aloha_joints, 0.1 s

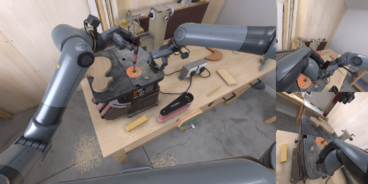R joints 77 72 -82 102 115 -43 -35, 585 -162 1123, 0 0 -100, 35 94 0, 22, tips 17 27 123, 25 64 125, 6 65 124, -14 59 121. L joints 29 24 -23 126 46 -68 70, 533 -46 1300, -10 -85 -52, -99 13 -3, 9, tips 18 -34 123, 25 -59 125, 6 -58 125, -14 -43 56. Torso joints 835. Base. Head -7 54. Camera 120 -8 1580, 58 -7 -81, -12 -99 0
[0.510, 0.414, -0.394, 2.202, 0.811, -1.180, 1.227, 0.09, 0.018, -0.034, 0.123, 0.025, -0.059, 0.125, 0.006, -0.058, 0.125, -0.014, -0.043, 0.056, 1.336, 1.254, -1.436, 1.789, 2.002, -0.757, -0.609, 0.23, 0.017, 0.027, 0.123, 0.025, 0.064, 0.125, 0.006, 0.065, 0.124, -0.014, 0.059, 0.121, 0.835, 0.000, 0.000, 0.000, -0.119, 0.951]

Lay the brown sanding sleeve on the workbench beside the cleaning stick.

[0.604, 0.482, -0.462, 2.203, 0.911, -1.293, 1.103, 0.00, 0.022, -0.057, 0.114, 0.024, -0.045, 0.119, 0.006, -0.049, 0.121, -0.014, -0.043, 0.056, 1.337, 1.258, -1.436, 1.794, 2.001, -0.756, -0.607, 0.36, 0.017, 0.018, 0.123, 0.026, 0.075, 0.125, 0.006, 0.075, 0.124, -0.015, 0.072, 0.121, 0.835, 0.000, 0.000, 0.000, -0.118, 0.950]
